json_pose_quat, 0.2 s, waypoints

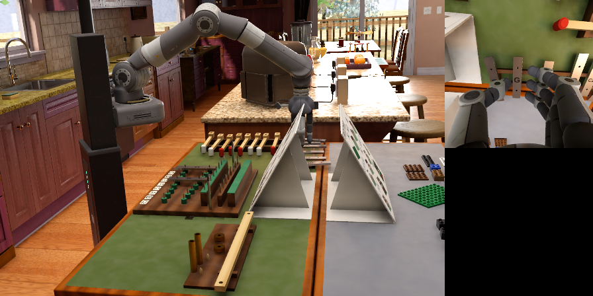R 619 -358 98, -1 0 -100, 57 82 0, 30, tips 0 -28 176, 30 26 178, 0 26 178, -30 25 178. Base. Camera -430 -1982 627, 38 88 -27, 91 -41 -6
{"arm": {"position": [0.619, -0.358, 0.098], "rotation": [0.003, -0.300, -0.954, -0.001], "gripper": 0.030, "thumb": [0.000, -0.028, 0.176], "index": [0.030, 0.026, 0.178], "middle": [0.000, 0.026, 0.178], "ring": [-0.030, 0.025, 0.178]}, "base": [0.000, 0.000, 0.000]}

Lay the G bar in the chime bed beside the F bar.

{"arm": {"position": [0.623, -0.361, 0.095], "rotation": [0.000, -0.300, -0.954, 0.001], "index": [0.030, 0.026, 0.179], "middle": [0.000, 0.025, 0.178]}}
